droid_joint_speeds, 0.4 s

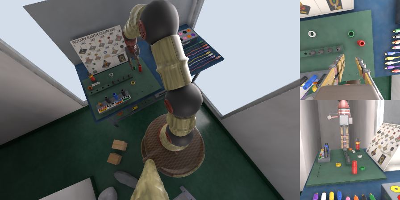R joints 4 20 25 85 0 49 2, 638 -36 1021, 0 0 -100, -10 -99 0, 40. Torso joints 268. Camera 31 162 1737, 36 -20 -91, -48 -88 0

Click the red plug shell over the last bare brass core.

[0.19, 0.28, -0.08, -0.30, 0.01, 0.09, -0.11, 0.70, 0.000]
